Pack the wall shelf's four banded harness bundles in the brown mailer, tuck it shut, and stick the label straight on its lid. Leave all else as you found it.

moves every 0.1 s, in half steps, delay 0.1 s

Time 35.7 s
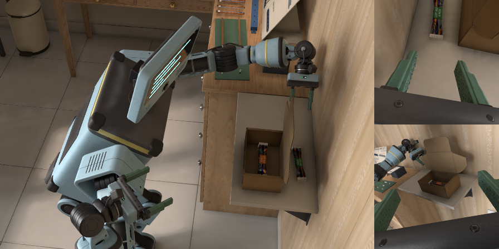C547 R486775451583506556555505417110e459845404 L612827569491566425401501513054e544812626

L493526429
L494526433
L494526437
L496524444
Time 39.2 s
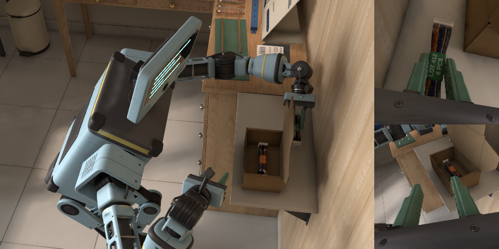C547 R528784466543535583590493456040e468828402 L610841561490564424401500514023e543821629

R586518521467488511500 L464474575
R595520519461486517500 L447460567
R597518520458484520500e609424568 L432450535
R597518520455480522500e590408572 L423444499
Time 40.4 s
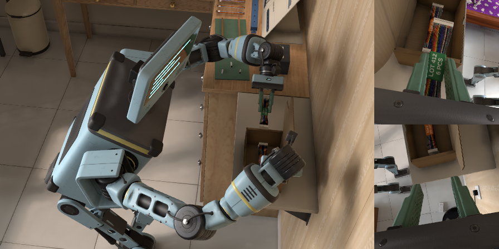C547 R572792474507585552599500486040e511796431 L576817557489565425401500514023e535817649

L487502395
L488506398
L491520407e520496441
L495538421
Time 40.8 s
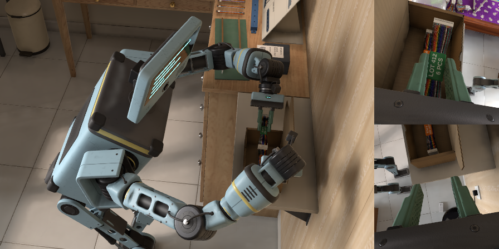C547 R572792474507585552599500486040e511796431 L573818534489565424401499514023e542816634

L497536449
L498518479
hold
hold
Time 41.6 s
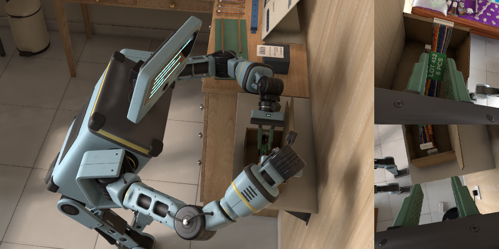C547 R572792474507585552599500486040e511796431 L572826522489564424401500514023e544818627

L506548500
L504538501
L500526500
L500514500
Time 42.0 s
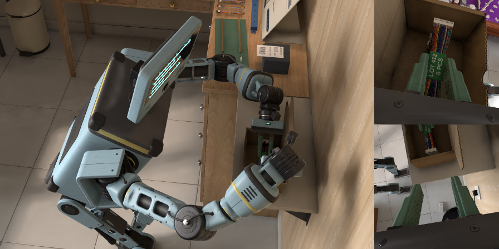C547 R572792474507585552599500486040e511796431 L574836522489564424401499514023e543824627

L500508500501500498519
hold
hold
hold
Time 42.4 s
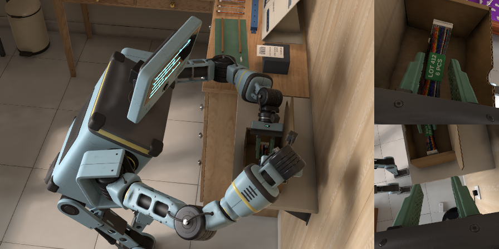C547 R572792474507585552599500486040e511796431 L574839521490564424401500514041e543825628

hold
hold
R539492516501498496500e512472529 L495460509501494496500
R573490533502496494500e526448563 L491418516502488492500
R569516549501498498500e531472562 L487398527505484491500
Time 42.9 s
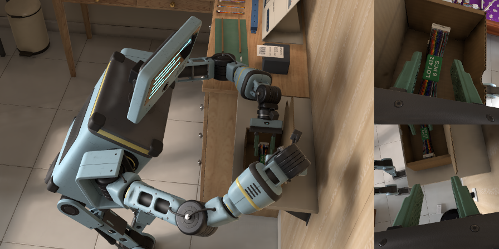C547 R578791476508584553599498487040e512793433 L573832523494565424401502510042e543823629

R547546550499502504500 L485400535507482492500
R525538529499504504500 L486398538509488492500
R508514509 L491400543509496497500
L499402550508504502500
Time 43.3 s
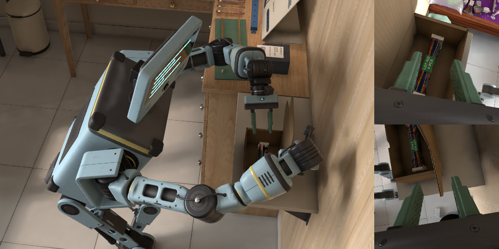C547 R586797484507585553599500486040e518791443 L570810531505569428400508500042e542809634

L510406555506510506500
L525414562506510506500
L537424568506508502500
L553440573505502497500
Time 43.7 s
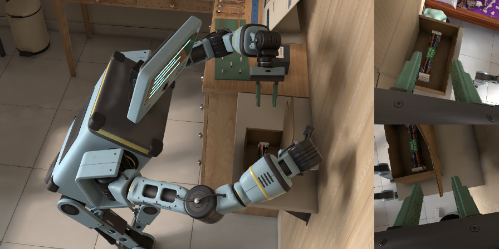C547 R586797484508585553599500486040e518791443 L573790544499573431400504507042e540797633

L565458575506498495500
L577492570513500498500
L582528559521504500500
L570564530523508505500
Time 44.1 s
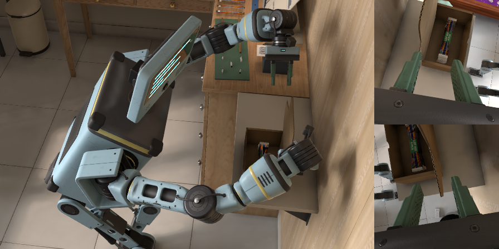C547 R586797484508585553599500486040e518791443 L588785560499578437400505508042e539790630

L549582505523508507500
L526560496515506505500
L509522499
hold
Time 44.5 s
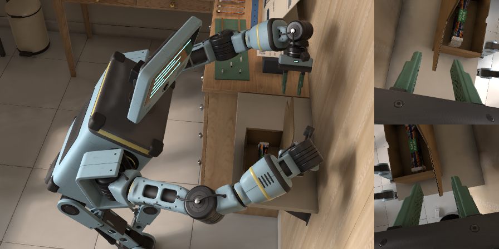C547 R586798484507585553599500486040e518792443 L597797561492585447401499514042e541790620

R499498502
R501504503 L501506498
R503522511500504500500 L496524486500496500500
R506540521500508500500 L491542474500492500500
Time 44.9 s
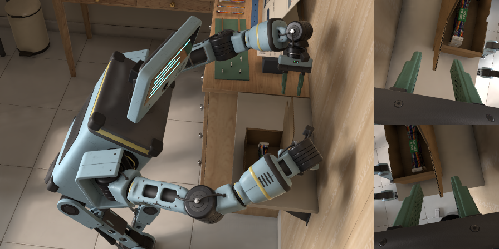C547 R586798484508585553599500486040e518792443 L597798561492585448401500514042e541790620

R507544523500506500500 L490548472500492500500
R506538521500504500500 L493542475e501522517
R503528516 L496530480500498500500
R503520511500502500460 L496520486500498500460
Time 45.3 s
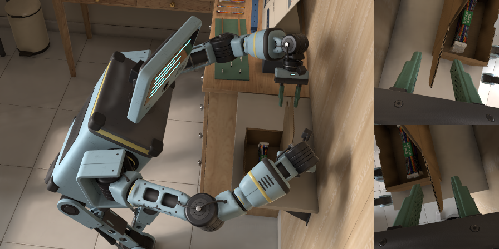C547 R588807490510585552598500482040e518797440 L595808555495585447400500509042e542796624

R502512507 L499512491500500500460
L501506496500500500460
R500502500 L501502498500500500472
R500502500500502500500 L500502500500498500500
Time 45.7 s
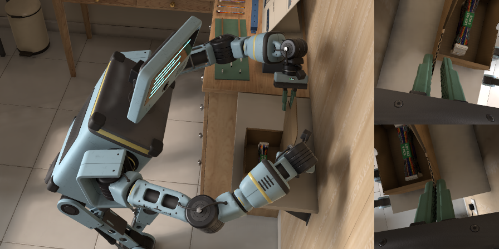C547 R588809491510585552598500481002e518799440 L595810554496585448400500508007e543798624

R496502501499518502500 L496500501500482500500
R493502502499538502500 L491500501500464500500
R491502503498546499500 L487502500500456500500
R490502505497546501500 L488502498500454500500
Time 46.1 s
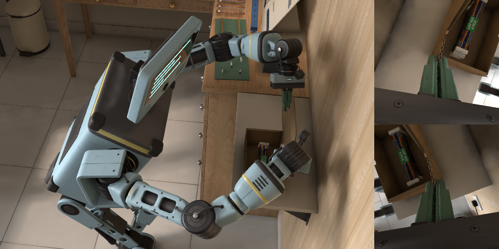C547 R587809491520584550593500464002e516800436 L593810554505585448400500490002e542798629

R490502505497546501500 L490502497500456500500
R492502506497546503500 L490502497500456500500
R492502506497546503500 L491502495500454500500
R492502506497546503500 L491502495500454500500
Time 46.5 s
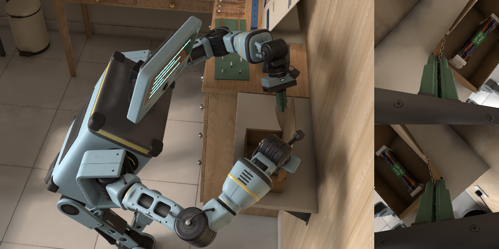C547 R584809493536584541576500435002e511800430 L591810553522585452410500457002e539797636

R494500506497546503500 L492502493500456500500
R495500509499544504500 L492502493500456500500
R495502509499546502500e498472508 L492502491501456498500
R493502510497546501500e500470513 L490504491501454498500
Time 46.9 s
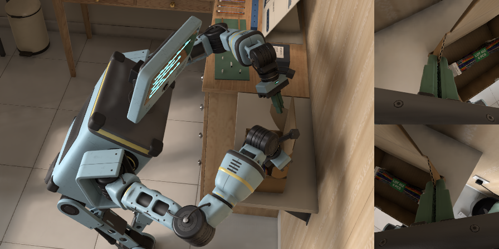C547 R583809495547584527549500413002e510797429 L589810552537585462429500429002e538794637

R491502510499544497500 L488504490499456496500
R489504509499544496500 L488506492499458491500
R486504510499544489500 L484508491498458487500
R486506512498542485500 L482510492495458482500
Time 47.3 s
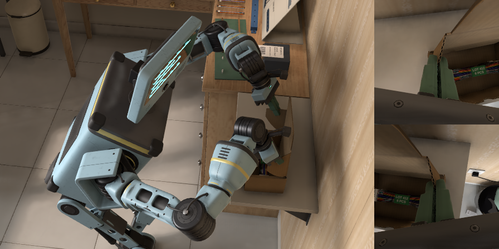C547 R581810497558581509518499402002e509792431 L586810550552582476456501410002e538790634

R486508512501540484500 L482512492493460481500e499482483
R484510512503538482500 L482514492493464481500
R478516510503530478500 L477520495491470476500
R470526509501520471500 L468530501490480472500
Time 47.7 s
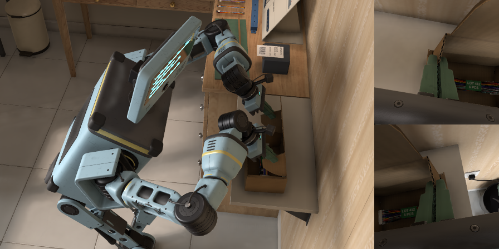C547 R577812500571570492488500401002e511789434 L582812548570571489484500401002e537786630

R463540505497510470500 L463546505494492471500
R461554504494500473500 L460560508498500474500
R470564503491496476500 L466572508499504477500
R479566502492496479517 L474574509500506479517
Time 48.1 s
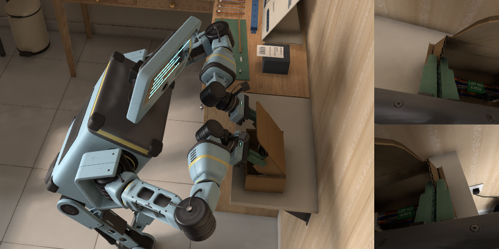C547 R569818501585552488484503401003e511793432 L574818548585551490489499401003e538788630

R489546501493498489500 L486554506500504492500e508524500
R497516503496500499500 L497516503e501504503
L496498501499500502500e499496504
hold
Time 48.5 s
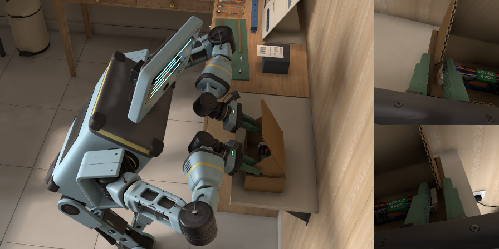C547 R566827502590541488486501401020e512798432 L571828549590542488487500401020e540793630

hold
hold
hold
hold
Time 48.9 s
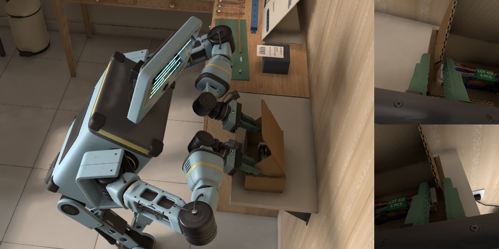C547 R566827502590542488486501401020e512798432 L571827549590542488487499401020e540793630

R475492499507502511500e492486493 L477480507503504503500
R451486495514504521500e483476488 L457460518508510507500
R449486488524506531500 L466442527515520513500
R459494483531508541500 L494434534521530521500
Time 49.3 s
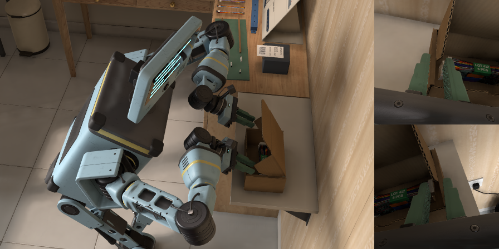C547 R559825501585552489484507402020e510795431 L565822552587546485481503402020e538789633

R472500481536508545500 L525436535522540524500
R481502479538506545500 L545444531518548522500
R486500477539506544500 L563458520507552517500
R488498477541506542500e460516460 L575472507499554510540
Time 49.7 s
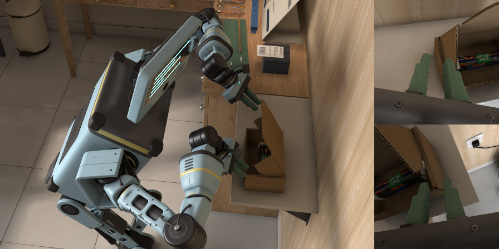C547 R553824497563578503473526407020e503797422 L571808559571562467451511414020e528787651

R495490477544504539500e460524460 L586490493488556505500
R501482475548502534521e463532465 L589502478479554502500
R510474474552502527500e460532467 L593516458473548500500
R517464472554504521500e461528471 L586526439473546498500
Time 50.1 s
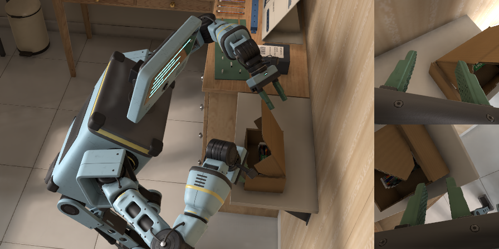C547 R553821491540586531460547421035e495803414 L590806556549559436420501440060e527797657

R521456467555504517500 L570542423484546499500
R523454465555504517500 L554556416498548499500
R522456469552506521500 L535566415513548500500
R519460472551504524500 L521572419521548498500
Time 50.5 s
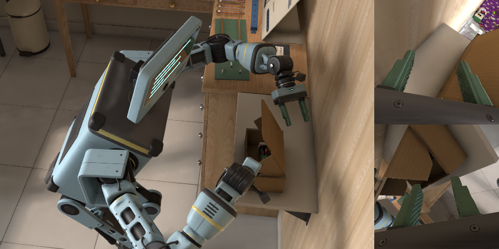C547 R558812484530571564449568448041e487809408 L604816540522554419404496472060e539809640

R518462483550502526500 L509576423524544497500
R518462491548502528500 L504580428524540497500
R516464503547502530500 L497576436520530498500
R515464511549500530500 L492570445515518498500
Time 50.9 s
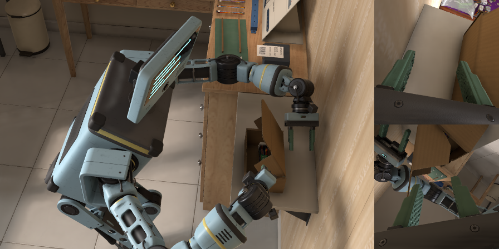C547 R562803481520548586434571476041e488813408 L606833523497567426400499504060e546812612

R514466521549500530500 L496546467509508499500
R515468534549498532500 L499516489
R515468553547498530500
R516472568544498528500
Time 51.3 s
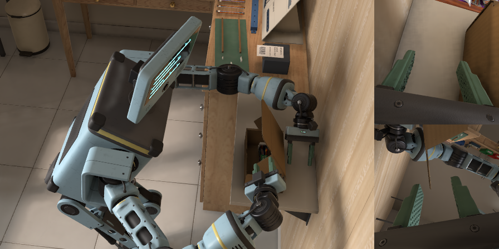C547 R565795487511516598418557500041e492819411 L605841517493571430400499510060e546814599

R512482550529498520500
R505494518
hold
hold
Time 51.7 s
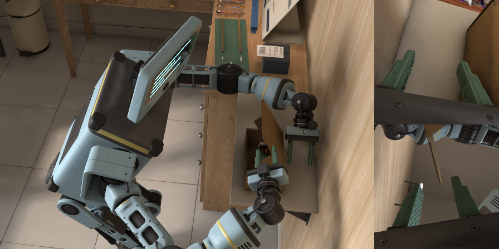C547 R567792495509500600412547508041e497824414 L605841517493571430400500510060e546814599

R501502523 L498500499
R505500545500502500500e510494507 L496500501
R505500550 L493500502500502500500
R504500541 L493500502
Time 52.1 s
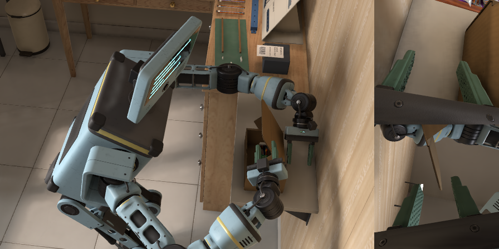C547 R568792501510500599412547509041e498824415 L604841517493571430400500510060e546814600

R503500530 L494500500
R502500521501500498460 L496500501
R500500513 L497500501
R500500506
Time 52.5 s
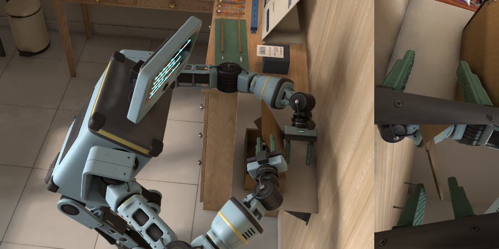C547 R568792507510500599413548509025e501823418 L603841517493571430401500510060e546814602

hold
R498502499499500497500
R487508500498500479500
R476518503496500459500
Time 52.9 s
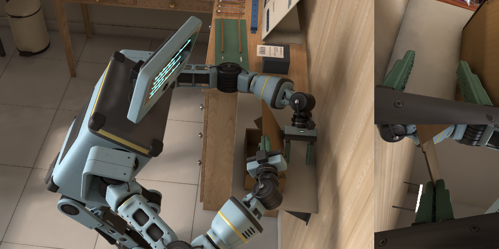C547 R568793508510500599414551509002e501823418 L603841517492571430401500510060e546814602

R472522504494500452500
R472526502495500450500
R474528502493500448500
R479528502493502448500
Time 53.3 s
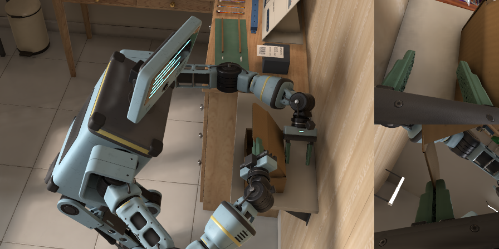C547 R561797508510500600437578506002e497829416 L603841517492571430401500510060e546814602

R480528502493502448500
R482530503493502448500
R485530502495500448500
R487530500495500448500
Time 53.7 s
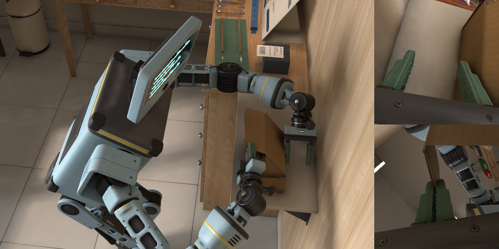C547 R557804509510500599472596503002e494836415 L603841517492571430401500510060e546814602

R491530501495500448500
R496528501495500448500
R500526500495502450500
R502526501495502450500
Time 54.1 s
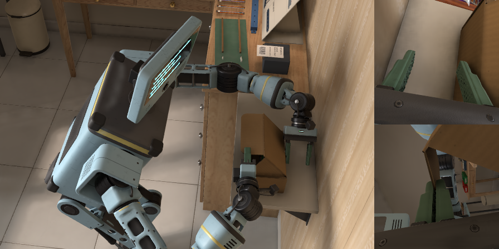C547 R555810509510500599511599499002e492843416 L603841517492571430401500510060e546814602

R504526499495500448500
R504524499495500448500
R507524498495500448500
R511524499495500448500
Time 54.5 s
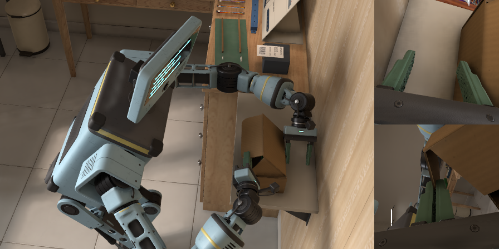C547 R556815509510500599548588495002e491849418 L603841517492571430401500510060e546814602

R513522500495500450500
R511518499496500453500
R504512499
R496504501500502500500
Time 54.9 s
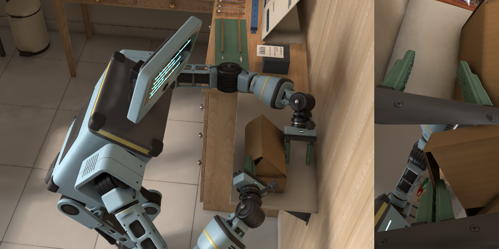C547 R558819509510500600575566492002e492854422 L603841517493571430401500510060e546814602

R489492501504502528500
R485482502506500548534
R485476502505500552500
R485474502503500545500
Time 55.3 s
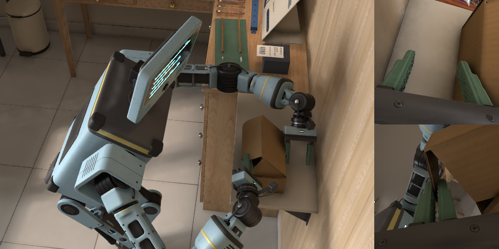C547 R556817509511500599556582494013e490853420 L603841517493571430401500510060e546814602

R488474498503500530500
R492474493502500515500
R494478479
R494484467
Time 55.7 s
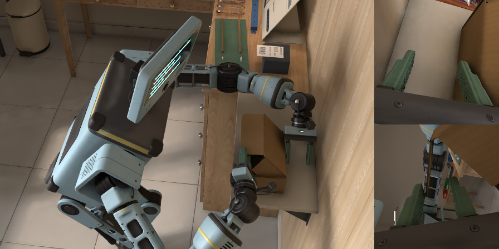C547 R553811508511500599539592495036e490847417 L603841517492571430401500510060e546814602

R494492458
R496496459
R498498474
hold
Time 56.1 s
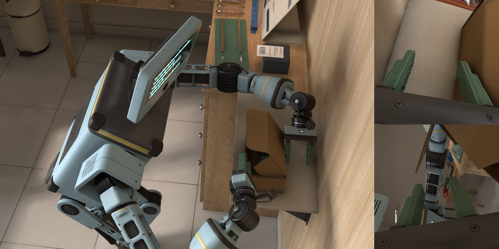C547 R552810500511500599539592495036e486846414 L603841517492571430401499511060e546814602

hold
hold
hold
R500472475488506490500
R500444452475514480464
